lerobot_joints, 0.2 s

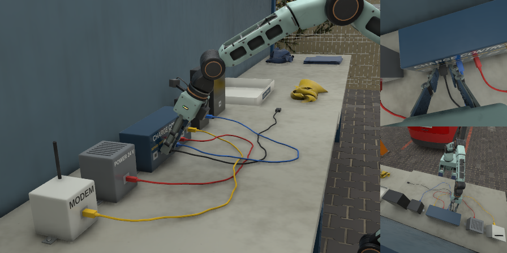R joints -31 53 -14 68 -2 32 26, 743 251 923, 50 0 -87, 2 -100 0, 33. Torso joints 348. Base. Camera 235 1278 1345, 37 -88 -31, -92 -38 -4
{"j1.pos": -31.2, "j2.pos": 53.3, "j3.pos": -14.1, "j4.pos": 68.0, "j5.pos": -1.5, "j6.pos": 32.2, "j7.pos": 25.5, "grip.pos": 24, "t1.pos": 348.1, "forward.pos": 0.0, "left.pos": 0.0, "turn_left.pos": 0.0}

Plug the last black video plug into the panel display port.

{"j1.pos": -31.3, "j2.pos": 53.1, "j3.pos": -14.1, "j4.pos": 68.1, "j5.pos": -1.6, "j6.pos": 32.3, "j7.pos": 25.6, "grip.pos": 24, "t1.pos": 348.1, "forward.pos": 0.2, "left.pos": 0.1, "turn_left.pos": 0.0}
